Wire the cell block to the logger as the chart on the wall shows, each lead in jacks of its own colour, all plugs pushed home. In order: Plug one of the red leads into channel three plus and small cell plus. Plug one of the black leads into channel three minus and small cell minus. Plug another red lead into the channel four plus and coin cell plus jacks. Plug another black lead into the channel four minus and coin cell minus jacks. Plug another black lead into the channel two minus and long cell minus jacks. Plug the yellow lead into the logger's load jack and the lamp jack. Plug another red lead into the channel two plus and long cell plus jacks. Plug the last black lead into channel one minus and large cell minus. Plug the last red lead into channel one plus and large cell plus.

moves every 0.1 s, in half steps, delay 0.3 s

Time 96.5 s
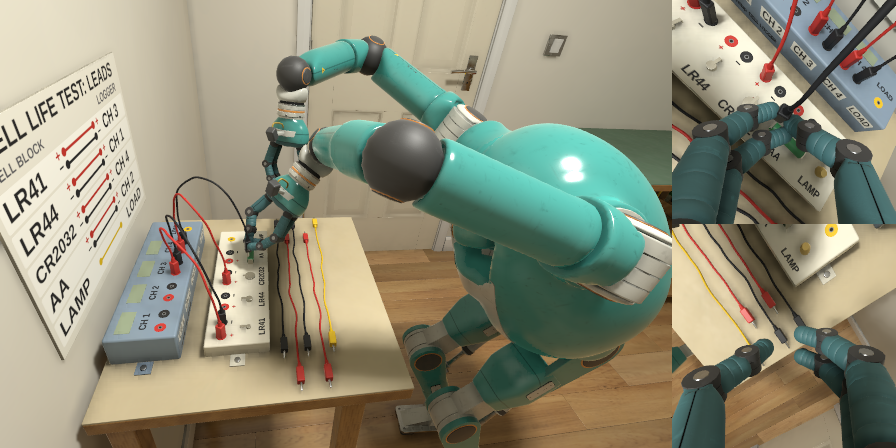C534 R479601441496597478407505537018t500482645i512517647m488517647e525542513 L467612397443575468427472563000t500508645i512488647m488500643e521544348

hold
hold
L488504491
L474506483
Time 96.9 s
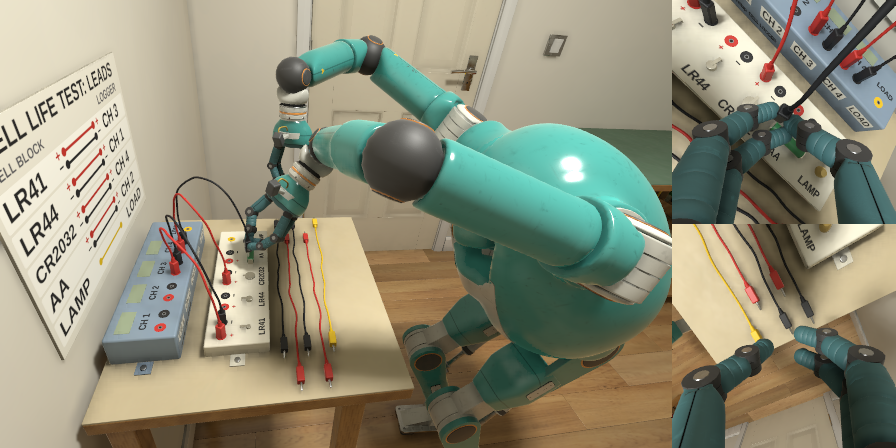C534 R482602443502599486404506527018t500482645i512517647m488517647e524541512 L467612397443575468427472563000t500508645i512488647m488500643e521544348

L464510475502500499500
L463512473
L472514480
L485516490
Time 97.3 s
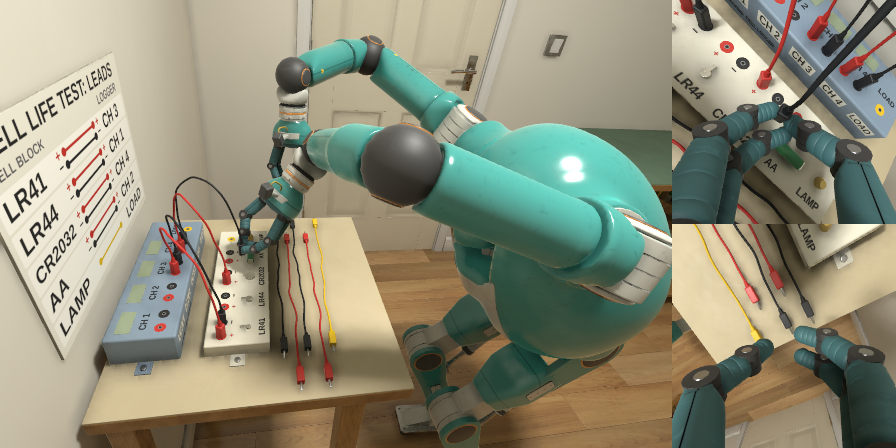C534 R482602443502599486404506527018t500482645i512517647m488517647e524541512 L464613396443575468427472563000t500508645i512488647m488500643e521545347

L493516497
L499518498
L500518500
L500516500
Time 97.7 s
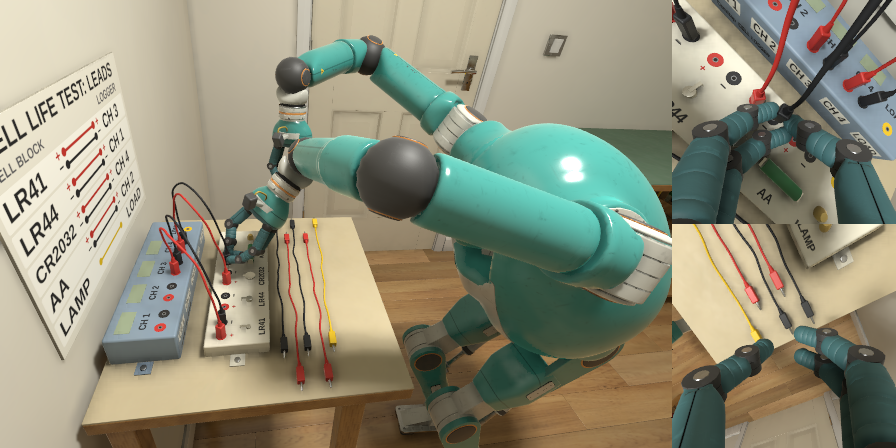C534 R482602443502599486404506527018t500482645i512517647m488517647e524541512 L458617391443576468427472563000t500508645i512488647m488500643e520547345

L500510500
L500508500t500486493i500521490m500505497
Lt500483491i500523488m500507496
Lt500480489i500525487m500509495
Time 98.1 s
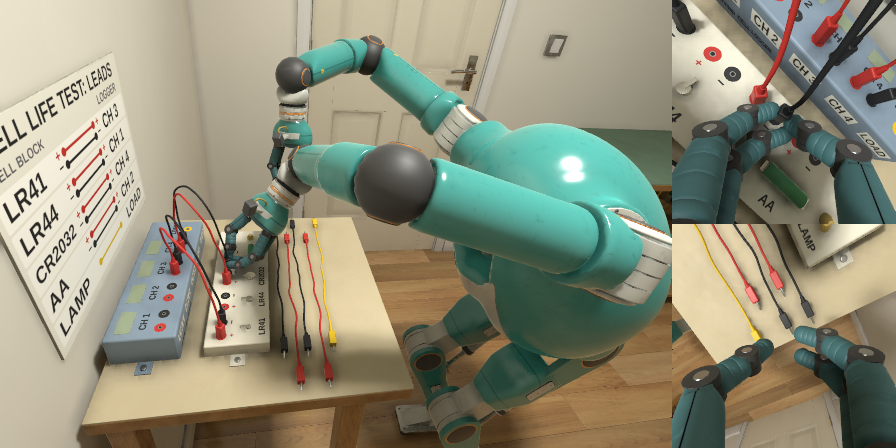C534 R482602443502599486404506527018t500482645i512517647m488517647e524541512 L458619391443576468427471563000t500508645i512488647m488500643e519549345

Lt500477487i500528485m500511494
Lt500475485i500530483m500512492
L499508498t500474484i500531482m500513492
L499512498
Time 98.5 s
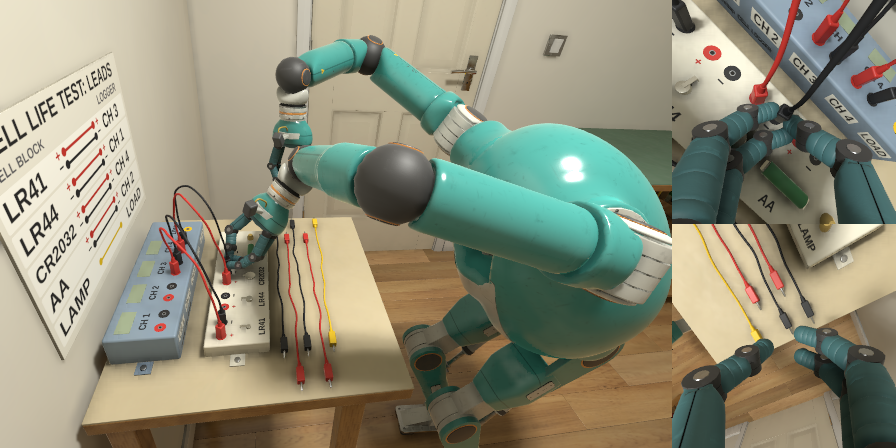C534 R482602443502599486404506527018t500482645i512517647m488517647e524541512 L458620391443576468427471563000t500508645i512488647m488502642e519550345

L500518500t500474484e499504503
L502522499e499504503
L502528499
L499530498
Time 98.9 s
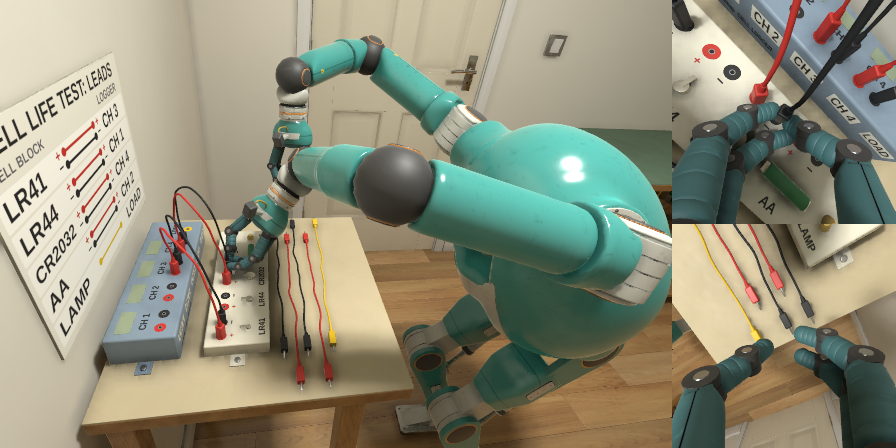C534 R482602443502599486404506527018t500482645i512517647m488517647e524541512 L458621391443576468427471563000t500507644i512488647m488504641e519550345

L499530498t500471481i500527487
L501530497
hold
hold
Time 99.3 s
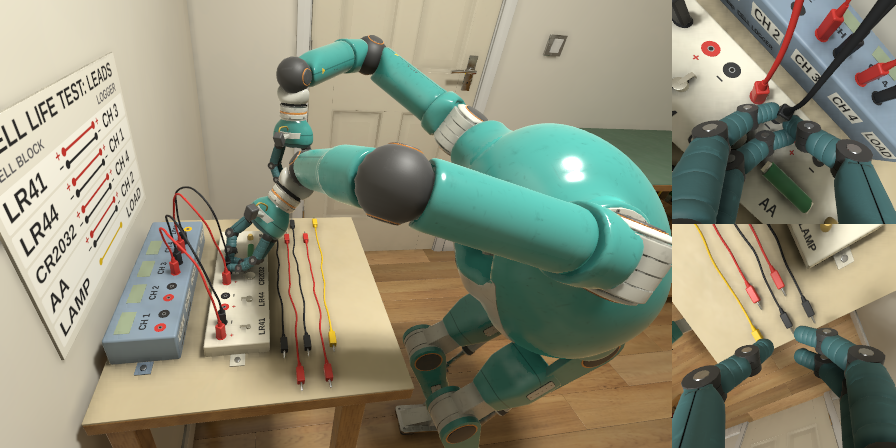C534 R482602443502599486404506527018t500482645i512517647m488517647e524541512 L458622391442575468428471563000t500507644i512489646m488504641e519550346

L502516499t500475485i500524489m500510494
L502508499t500489495i500511497m500504498
L502504499t500501500i500499500m500499500
L502500499t500502500i500499500m500498500
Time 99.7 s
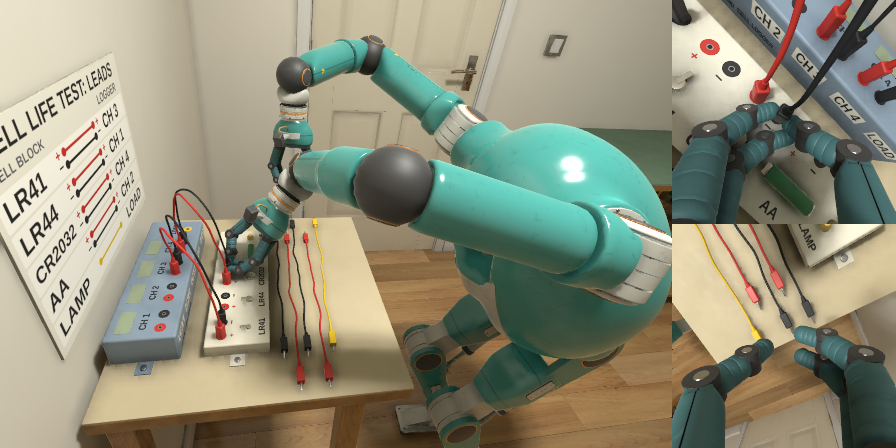C534 R482602443502599486404506527018t500482645i512517647m488517647e524541512 L458622391442575468428471563000t500507644i512488647m488504641e519551346

L500498500t500502500i500497500m500497500
L500496500t500503499i500497499m500496500
L505488501t500505500i500496499m500489502
L513476506t500505501m500487504
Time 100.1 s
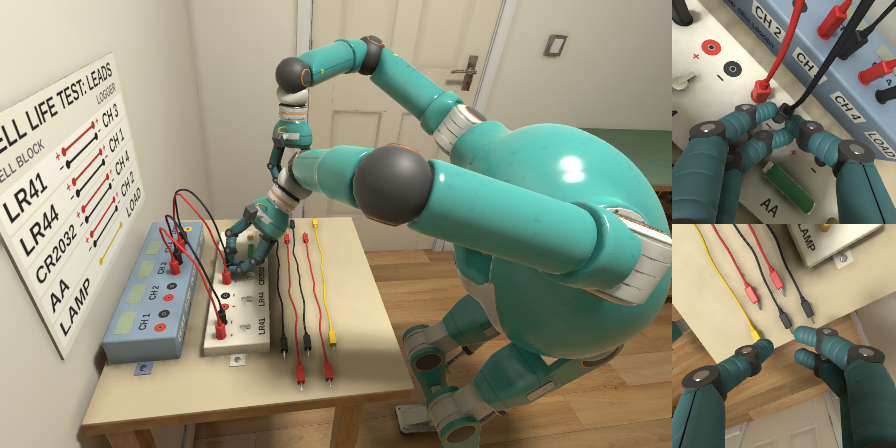C534 R482602443502599486404506527018t500482645i512517647m488517647e524541512 L458622391443576468427472563000t500509645i512486647m488502642e519550346

L522458513t500504501i500501500m500488504
L529448513499502498500t500504501i500501500m500491503
L536448506495508491500m500494501
L539458495492516484500m500496501
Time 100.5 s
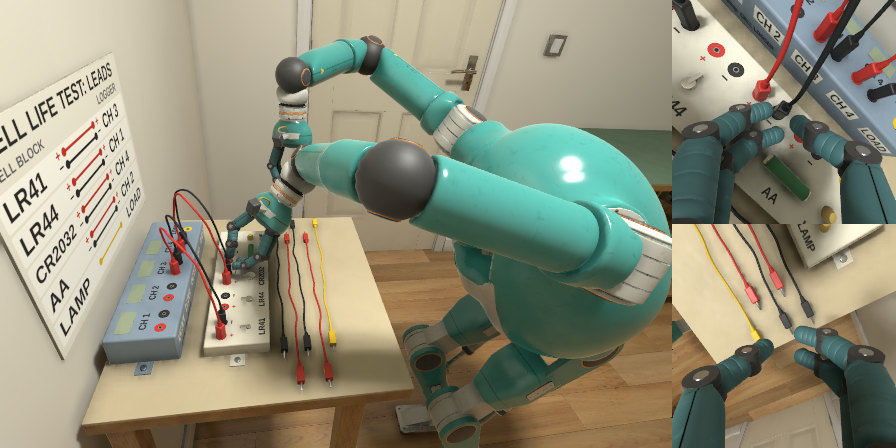C534 R482602443502599486404506527018t500482645i512517647m488517647e524541512 L460618392443576468427472563011t500514645i512482646m488491644e520548345

L538472482489524474500
L536488471483530468500
L534494468482532466500
L534496468483532464500
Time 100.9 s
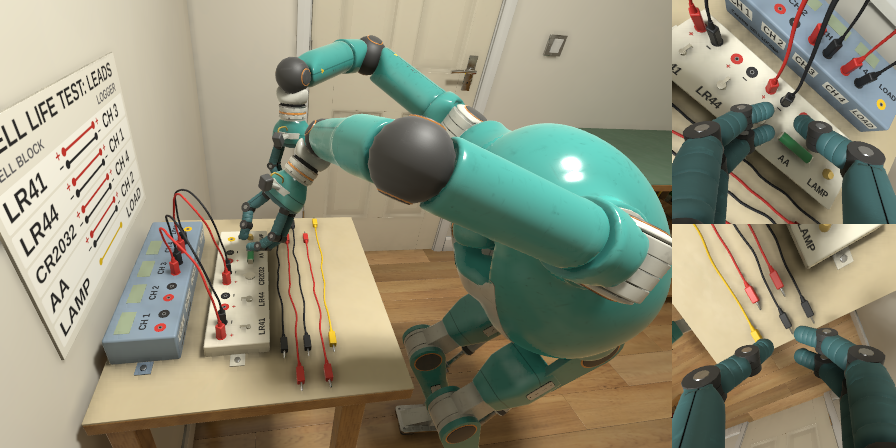C534 R482602443502599486404506527018t500482645i512517647m488517647e524541512 L468608393447579470431480570017t500517645i512483646m488484646e522541343

L533496466483530464500
L533496466482530466500
L533494469482532466500
L533496469481532465500e506492487
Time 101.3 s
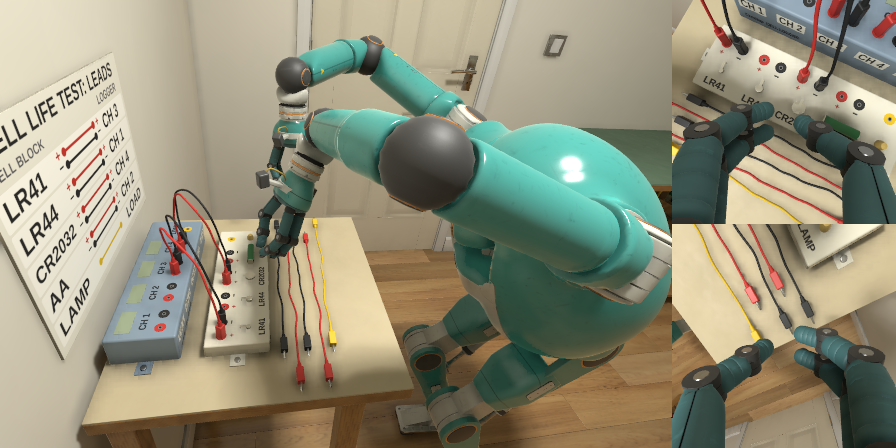C534 R482602443502599486404506527018t500482645i512517647m488517647e524541512 L476607385462588470449507586017t500518645i512483646m488483647e524538335

L528500472483532464500
L520504474484532465500
L516508476482532466500
L514508477482532466500
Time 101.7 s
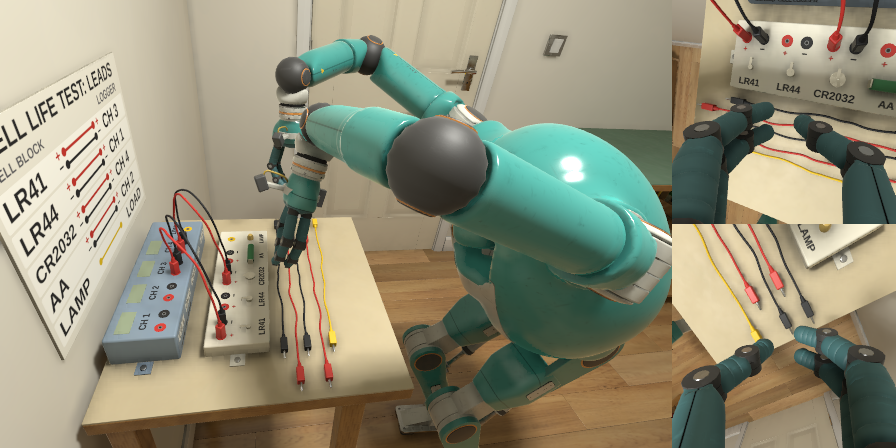C534 R482602443502599486404506527018t500482645i512517647m488517647e524541512 L484606378478591465476529592017t500518645i512483646m488483647e525537331

L514508477482532466500
L513510478482532466500
L514510480482530466500e497498523
L514510480482530466500e501486530
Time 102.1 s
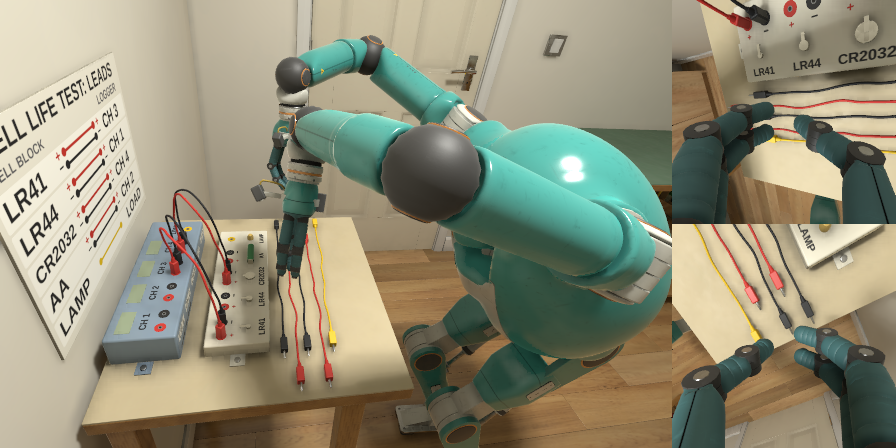C534 R482602443502599486404506527018t500482645i512517647m488517647e524541512 L488607373492590457508543590017t500518645i512483646m488483647e524539331

L514508480484532465500e501486530
L513510478484532465500e499494526
L514512480482532466500e500494531
L514510480482532466500e500496531
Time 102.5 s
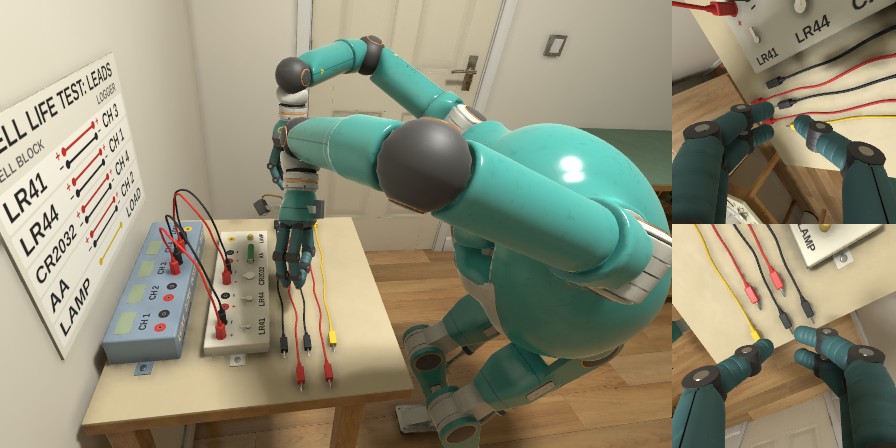C534 R482602443502599486404506527018t500482645i512517647m488517647e524541512 L492609368504584446541548578017t500518645i512483646m488483647e524539335

L514510480482532466500e502492531
L514514480483530468500e500498528
L512520486486526473500e497508518
L510530489490518480500
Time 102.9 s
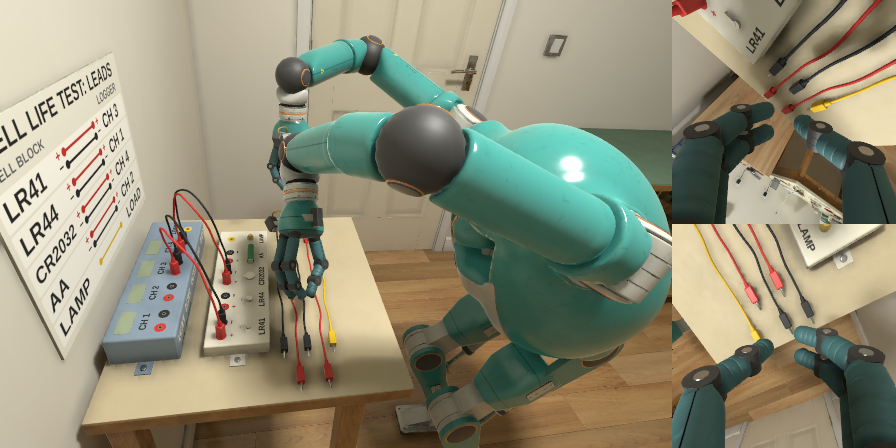C534 R482602443502599486404506527018t500482645i512517647m488517647e524541512 L494611363510576435567543561017t500518645i512483646m488483647e524538342

L503526493
L501518497499502498500
L500510500
hold
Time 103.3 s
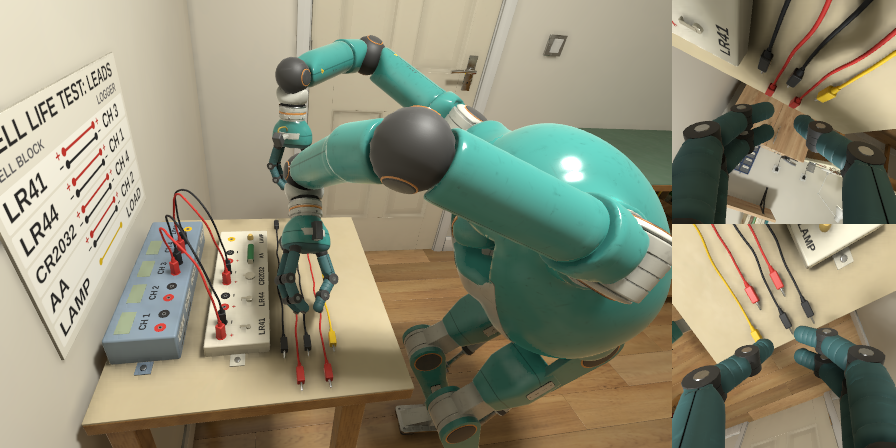C534 R482602443502599486404506527018t500482645i512517647m488517647e524541512 L497616359511566425585532541017t500518645i512483646m488483647e523539346

L500500500500500500500
hold
L499502498
L501514490500502500500
L503530482500504500500
L503540477500506500500
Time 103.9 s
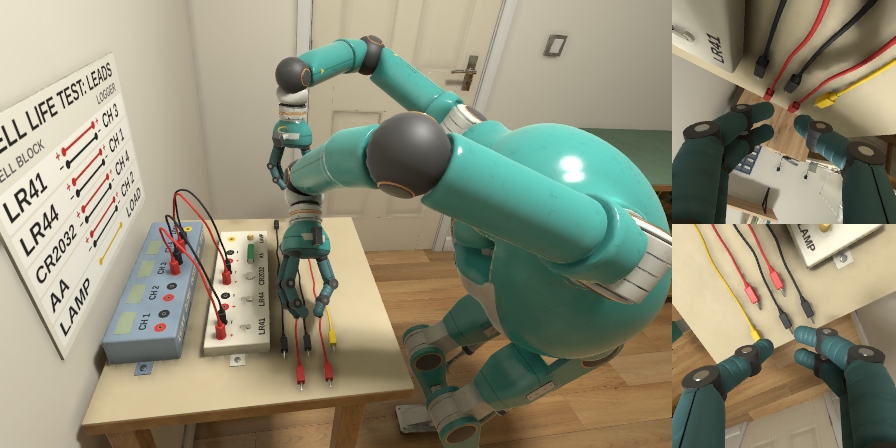C534 R482602443502599486404506527018t500482645i512517647m488517647e524541512 L497618359511566425585532541017t500518645i512483646m488483647e522541347

L503542477
L502534487502502499500
L500522496
L500512500
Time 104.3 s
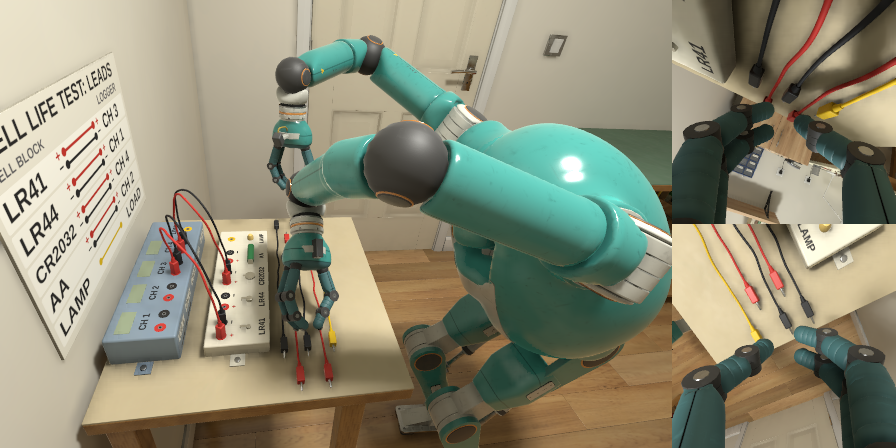C534 R482602443502599486404506527018t500482645i512517647m488517647e524541512 L497623356509565425586533539017t500518645i512483646m488483647e521544344

L498508501
L498508501t500502501
hold
Lt500503501
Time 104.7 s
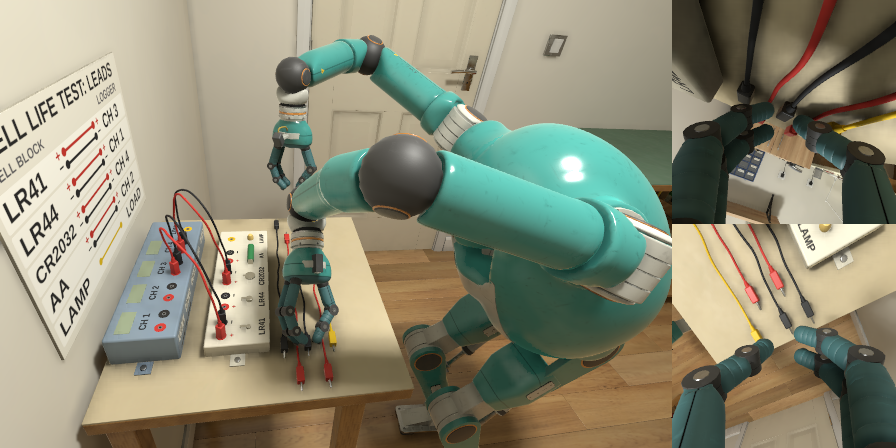C534 R482602443502599486404506527018t500482645i512517647m488517647e524541512 L498628354509566425587532538016t500516645i512483646m488483647e520546343

Lt500504501
Lt500499501i500504500m500504500
Lt500497501i500505500m500505500
Lm500505500
Lt500497501i500505500m500505500
Lt500496501i500506500m500505500
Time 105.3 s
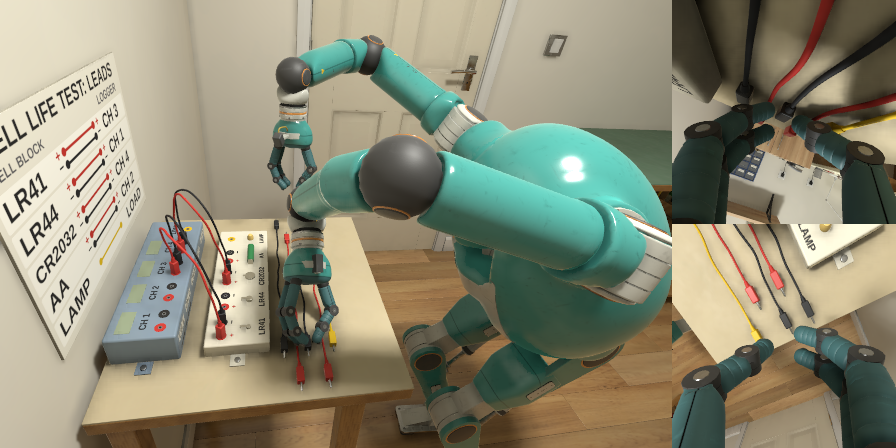C534 R482602443502599486404506527018t500482645i512517647m488517647e524541512 L498628354509566425587532538013t500515645i512485647m488485647e520547343

Lm500505500
Lt500501500i500501499m500506500
Lm500506500
Lm500506500
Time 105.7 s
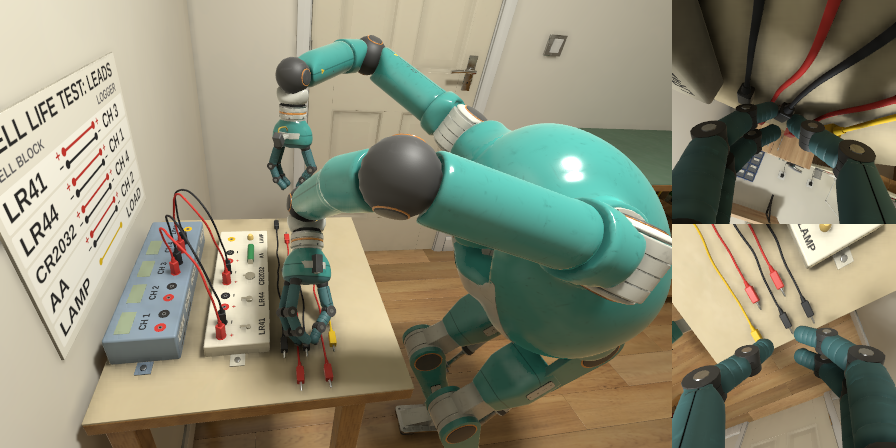C534 R482602443502599486404506527018t500482645i512517647m488517647e524541512 L498628354508566425587532538005t500511646i512487648m488491647e520547344

Lt500494498i500505498m500504498
Lt500482491i500515494m500512493
Lt500472483i500524489m500519487
Lt500471481i500527487m500520487
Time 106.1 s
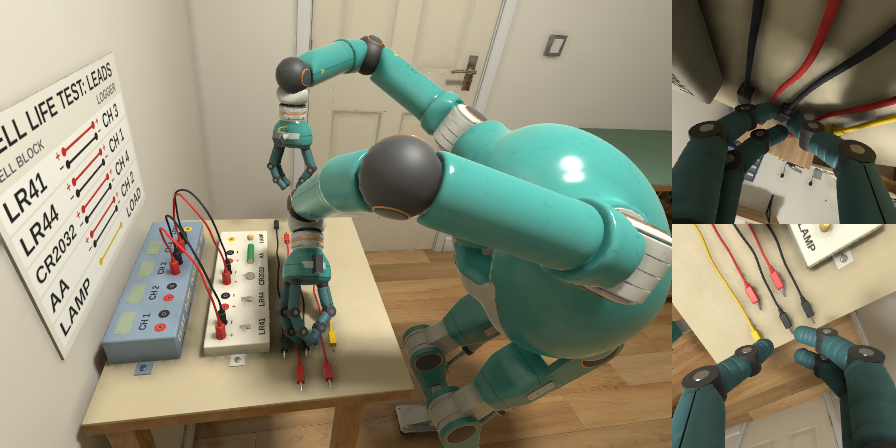C534 R482602443502599486404506527018t500482645i512517647m488517647e524541512 L498628354508566425587532538002t500511645i512486647m488497647e520547344

hold
hold
hold
hold
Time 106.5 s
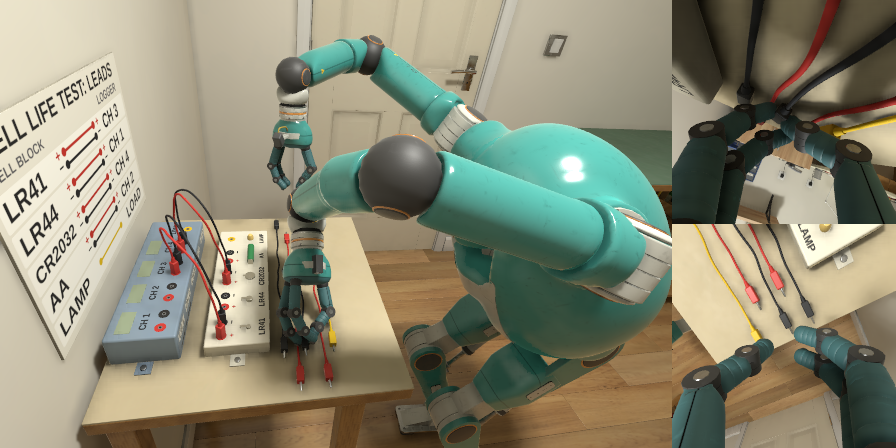C534 R482602443502599486404506527018t500482645i512517647m488517647e524541512 L498629354508566425587532538000t500505643i512486647m488502643e520547343

hold
L500502500
L498492501
R500502500503500501500 L499480503
R501506497514500503500 L500470504509498504500t500476485i500526488m500515491
R502512492525500506500 L500468504520496507500t500482489i500522490m500511494
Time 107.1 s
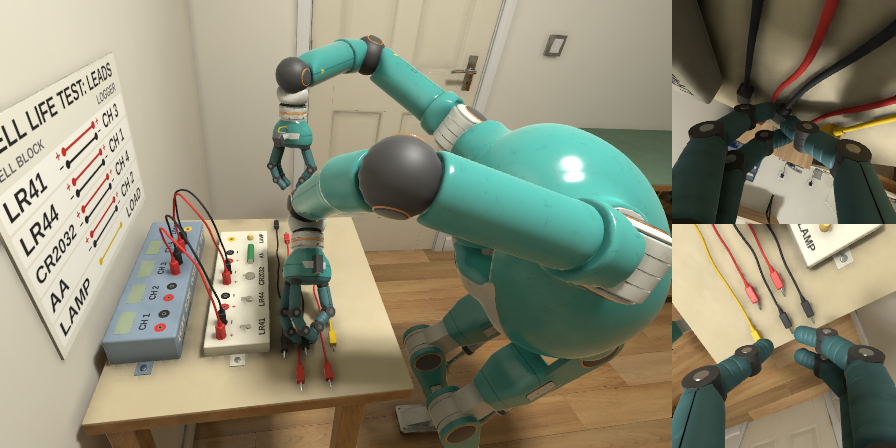C534 R482602443502599486404506527018t500482645i512517647m488517647e524541512 L498628354508566425587532538000t500505643i512486647m488503643e520546343

R503518486536500506500 L500474504534494510500t500487493i500517493m500506496
R505524485546498507500e458476425 L499482505543490514500t500488494i500516494m500506497e527464428
R506526483549498508500e457478412 L500486504546490515500t500490495i500515494m500505497
R507526484547500509500e460484405 L500486504546490515500t500489495
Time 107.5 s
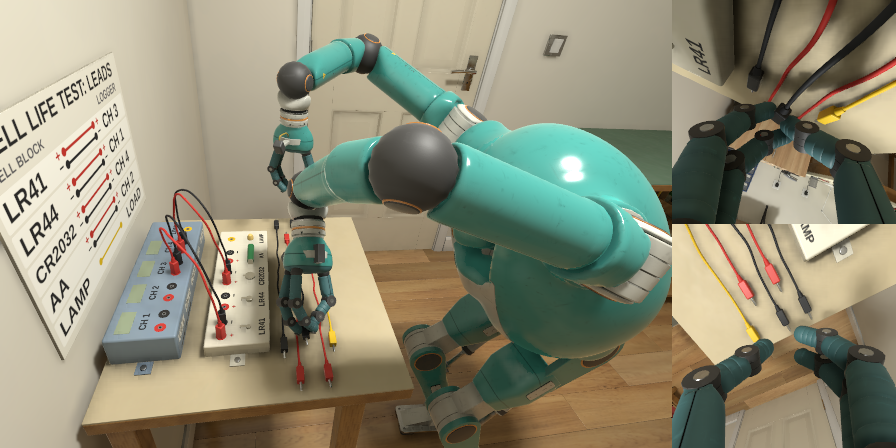C534 R482604443499600500404499528018t500482645i512517647m488517647e521540508 L498623355507574433585531543000t500505643i512486647m488502644e522542339

R507526484548500511500 L500488504546490515500
R507526484550498510500 L500490504546490515500t500485492i500517493m500508496
R504528484549498508500 L500490504546490515500t500488494i500514495m500506497
R505530485546498507500 L500490504546490515500
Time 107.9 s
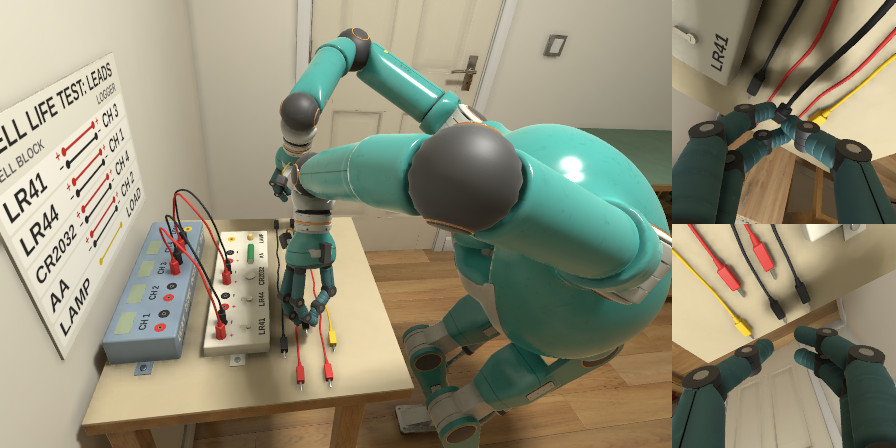C534 R483610440493593536404484524018t500482645i512517647m488517647e512536490 L497620357502593463578522559000t500506644i512486647m488501644e529535321

R506524487539500507500 L500490504545490513500
R504518491532500507500e494510420 L500492504542492512500i500515494
R501510495516500504500e501500451 L499494503527494510500
Re501500486 L501498502512498504500
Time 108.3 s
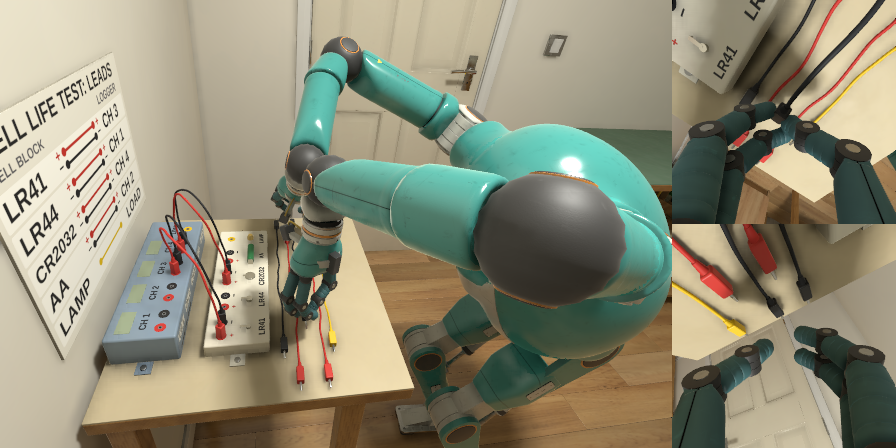C534 R484616438487574566405471514018t500482645i512517647m488517647e505538466 L497618359492600497571508570000t500506644i512485647m488501644e538537302

hold
L500500500502500499500
hold
hold
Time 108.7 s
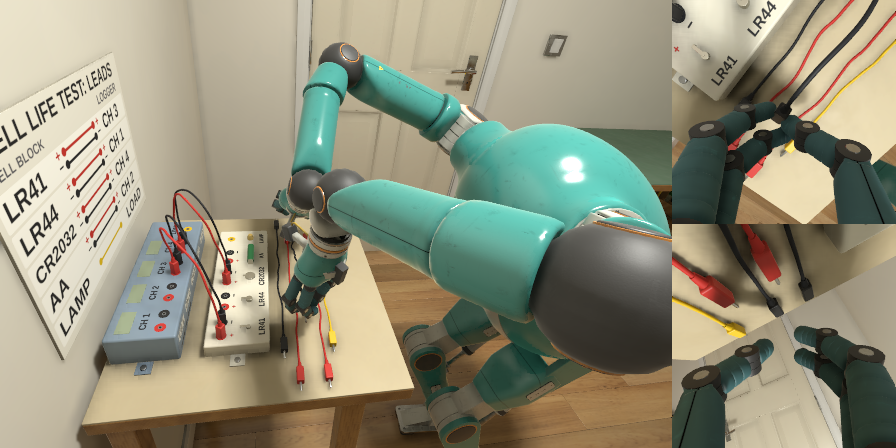C534 R485617437486566574406467511018t500482645i512517647m488517647e504539455 L497617360486598514568499573000t500506644i512485647m488501644e545540292

hold
hold
R496518509502502499500
R494534517
R493542520502504499500
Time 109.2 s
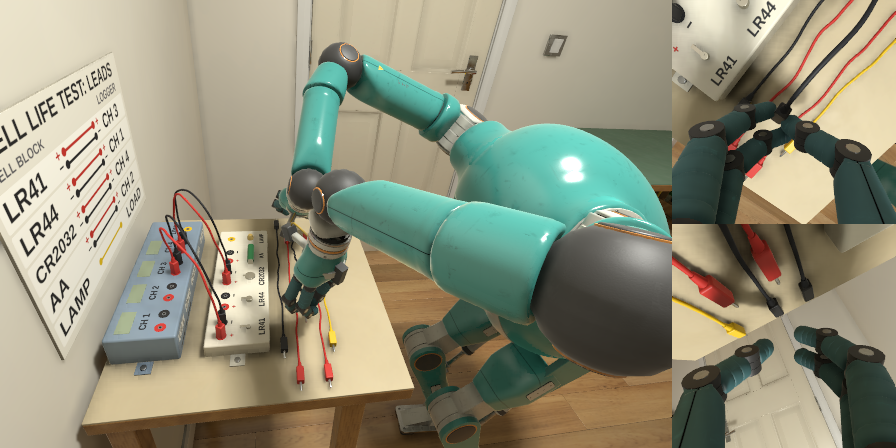C534 R485617437486566574406467511018t500482645i512517647m488517647e504539456 L497617360487598514568498573000t500506644i512485647m488501644e545540292

R495542519
R497534511500502500500
R499522503
R499510498
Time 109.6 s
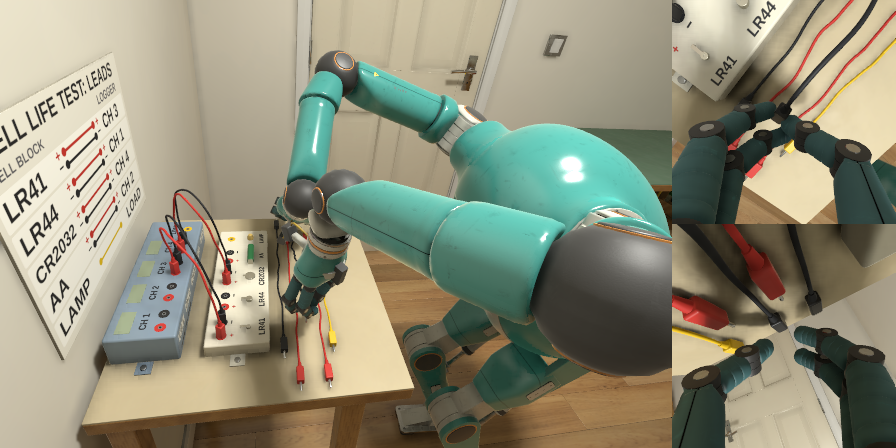C534 R484625440488565575406468513018t500482645i512517647m488517647e503543456 L497617360487598514568498573000t500506644i512485647m488501644e545540292

hold
R497508499
Rt500497502
Rt500496502
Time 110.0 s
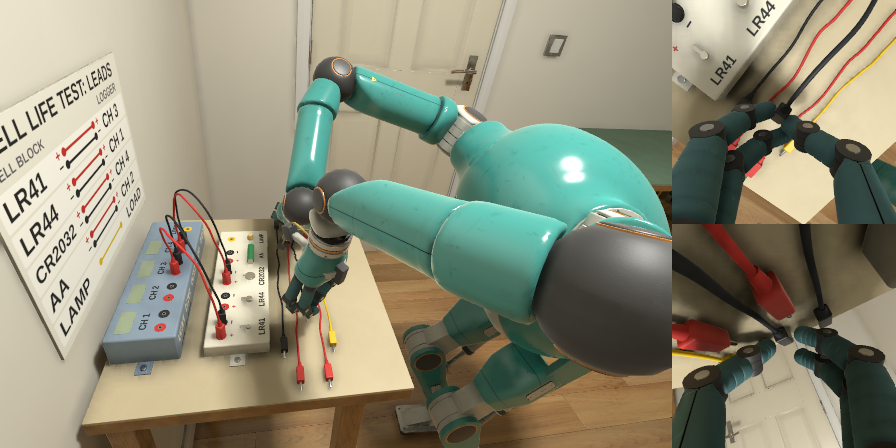C534 R484628441489565575406468514016t500484644i512517647m488517647e502547456 L497617360487598514568499573000t500506644i512485647m488501644e545540292

Rt500502501i500495500m500495500
Rt500503501
Rt500503501i500495500m500495500
Rt500503501i500495500m500495500
Rt500497501i500499500m500495500
Rm500495500
Rm500495500
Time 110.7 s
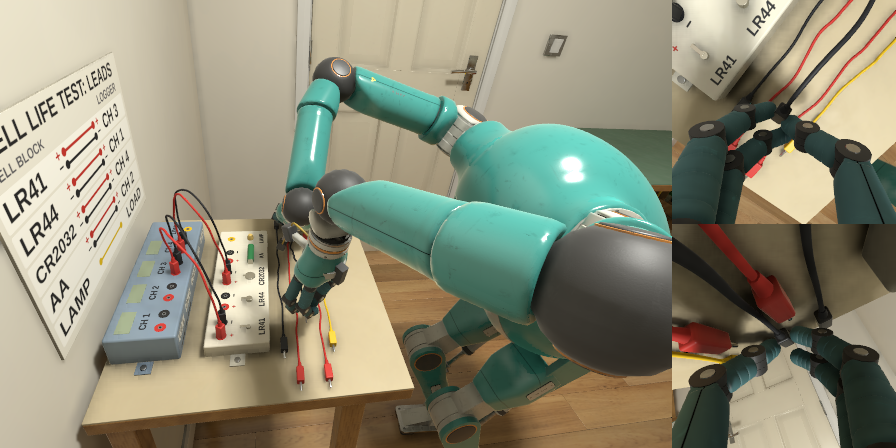C534 R484628441489565575406468514008t500488644i512514647m488513647e502547456 L497617360487598514568498573000t500506644i512485647m488501644e545540292

Rt500506498i500494498m500496498
Rt500518492i500485494m500488493
Rt500528484i500476488m500481488
Rt500527483i500473486m500482489
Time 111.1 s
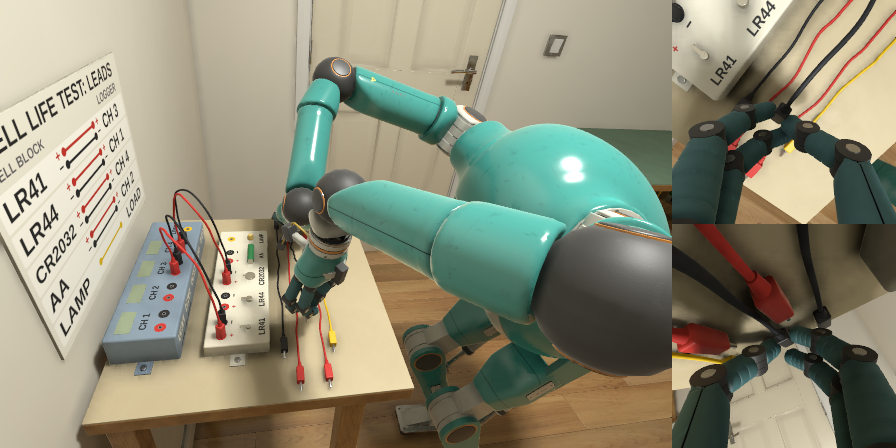C534 R483628441488565575406468514004t500488645i512513647m488507647e502547456 L497617360487598514568498573000t500506644i512485647m488501644e545540292

Ri500472486
Rm500487492
Rt500524485
hold
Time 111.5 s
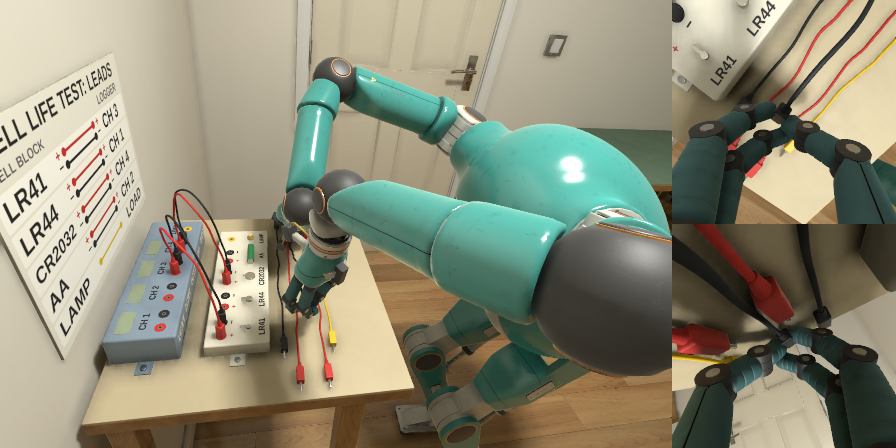C534 R483628441488565575407467514000t500494643i512513647m488498642e502547456 L497617360487598514568498573000t500506644i512485647m488501644e545540292

hold
R500498500
R500486500
R499472494494502501500t500522487i500472486m500489494 L493492497504500502500
R498462485486508504500t500516491i500476489m500493496e511468514 L484478489510498506500
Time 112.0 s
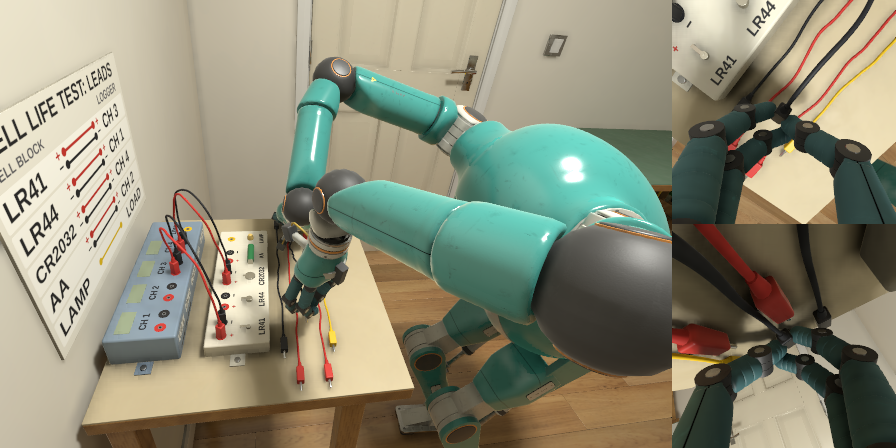C534 R483628441488565575407467514000t500494643i512513647m488498642e502547456 L497617360487598514568498573000t500506644i512485647m488501644e545540292

R499462475476512507500t500511495i500481492m500497499 L474464480517496506500
R497468467466518513500t500508497i500483493m500499500 L466454474523494507500
R496474463461522516500 L460448472527494510500e537504469
R498472462458522516500 L457446470527494510500i500514495
